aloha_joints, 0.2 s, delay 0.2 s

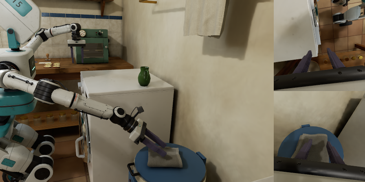R joints 87 52 -118 51 -128 23 68, 717 -607 694, 73 -37 -58, -45 -89 0, 57. L joints 144 56 -123 95 119 -102 124, 420 340 940, 0 0 -100, -100 0 0, 60. Torso joints 157. Camera 335 -1297 1220, 32 90 -31, 94 -33 3
[2.521, 0.973, -2.147, 1.665, 2.081, -1.777, 2.164, 0.47, 1.518, 0.900, -2.057, 0.894, -2.228, 0.399, 1.183, 0.45, 0.157]

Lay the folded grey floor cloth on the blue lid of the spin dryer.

[2.518, 0.969, -2.147, 1.662, 2.081, -1.777, 2.164, 0.47, 1.375, 0.775, -2.044, 0.649, -2.114, 0.275, 1.115, 0.44, 0.157]
